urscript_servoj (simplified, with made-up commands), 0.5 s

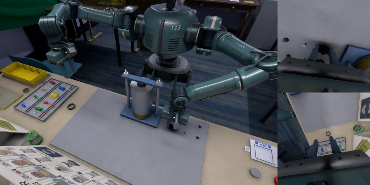R joints 123 55 -111 93 -71 94 -54, 473 -312 247, 1 1 -100, 100 0 1, 38. L joints 101 41 -120 110 -90 66 68, 418 174 27, 0 0 -100, 0 -100 0, 32. Torso joints 347. Base. Camera 859 208 672, -64 -30 -70, -41 91 -2
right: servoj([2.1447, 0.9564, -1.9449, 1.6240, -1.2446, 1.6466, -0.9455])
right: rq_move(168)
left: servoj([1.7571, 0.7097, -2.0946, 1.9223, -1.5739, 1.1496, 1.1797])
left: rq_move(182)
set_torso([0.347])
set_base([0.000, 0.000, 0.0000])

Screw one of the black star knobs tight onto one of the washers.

left: servoj([1.8178, 0.7275, -2.0517, 1.9192, -1.4999, 1.2181, 1.1730])
left: rq_move(253)
